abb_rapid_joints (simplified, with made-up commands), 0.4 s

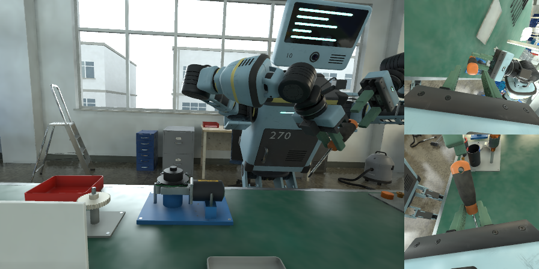R joints 138 38 -104 93 -35 65 113, 498 -69 227, -24 66 -71, 94 34 0, 26. L joints 121 36 -65 115 94 -69 -77, 472 15 302, 24 -66 -71, 25 -67 70, 48. Torso joints 375. Base. Camera 1023 -433 318, -99 3 -15, 2 100 4
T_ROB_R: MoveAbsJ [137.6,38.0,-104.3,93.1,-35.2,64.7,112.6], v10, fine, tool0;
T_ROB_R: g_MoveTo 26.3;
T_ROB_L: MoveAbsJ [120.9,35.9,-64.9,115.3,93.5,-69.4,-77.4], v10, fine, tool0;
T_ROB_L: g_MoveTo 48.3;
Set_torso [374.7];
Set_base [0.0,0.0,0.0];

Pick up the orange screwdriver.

T_ROB_R: MoveAbsJ [137.6,38.1,-104.3,93.0,-35.1,64.8,112.4], v80, fine, tool0;
T_ROB_R: g_MoveTo 0.1;
T_ROB_L: MoveAbsJ [121.0,35.6,-65.0,115.1,93.5,-69.4,-77.4], v80, fine, tool0;
Set_base [1.1,-30.3,0.2];
